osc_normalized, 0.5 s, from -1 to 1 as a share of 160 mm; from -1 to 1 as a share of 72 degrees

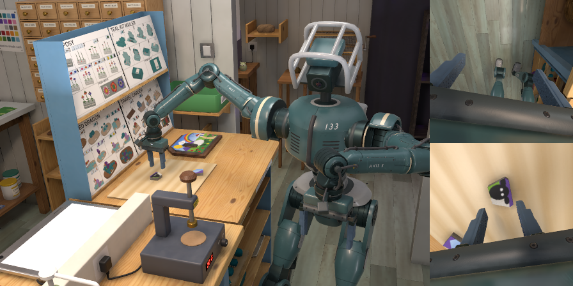R 211 -667 66, 0 1 -100, 11 -99 -1, 47. L 537 215 210, 0 0 -100, 0 -100 0, 110. Base. Camera 1458 554 886, -74 -54 -39, -57 82 -5

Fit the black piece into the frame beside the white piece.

[0.071, 0.000, -0.046, -0.001, 0.000, -0.003, 0.14, 0.000, 0.000, 0.000, 0.000, 0.000, 0.000, -1.00, 0.000, 0.000, 0.000]
